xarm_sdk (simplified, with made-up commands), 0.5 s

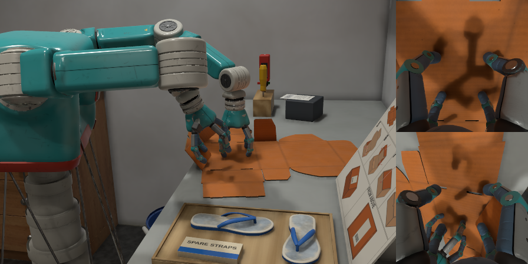R 464 -62 64, 41 2 -91, -53 82 -22, 83, tips 0 -49 123, 49 0 123, 0 48 124, -50 0 123. L 543 54 15, 0 0 -100, 81 59 0, 85, tips 0 50 123, 49 0 123, 0 -49 123, -49 0 123. Base. Camera 310 -1129 447, 10 95 -30, 99 -12 -4
right.set_servo_cartesian([464.5, -62.4, 64.3, -166.3, 20.4, -142.1])
right.set_gripper_position(561)
right.move_thumb(0.0, -48.9, 122.6)
right.move_index(49.4, 0.0, 123.3)
right.move_middle(0.0, 47.7, 123.8)
right.move_ring(-49.7, 0.0, 123.1)
left.set_servo_cartesian([542.5, 53.8, 15.2, -179.7, 0.0, 126.3])
left.set_gripper_position(573)
left.move_thumb(0.0, 49.6, 123.1)
left.move_index(49.5, 0.0, 123.3)
left.move_middle(0.0, -48.9, 123.2)
left.move_ring(-49.0, 0.0, 123.1)
base.move(0.0, 0.0, 0.0)

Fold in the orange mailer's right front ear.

right.set_servo_cartesian([466.8, -64.4, 75.8, -166.3, 20.2, -142.0])
right.set_gripper_position(582)
right.move_middle(0.0, 50.9, 122.8)
right.move_ring(-49.8, 0.0, 123.1)
left.set_servo_cartesian([542.3, 54.8, 5.4, -179.6, 0.1, 126.3])
left.set_gripper_position(571)
left.move_thumb(0.0, 49.5, 123.1)
left.move_index(46.6, 0.0, 124.5)
left.move_middle(0.0, -48.5, 123.2)
left.move_ring(-52.6, 0.0, 123.4)
base.move(-0.1, 0.0, 0.0)
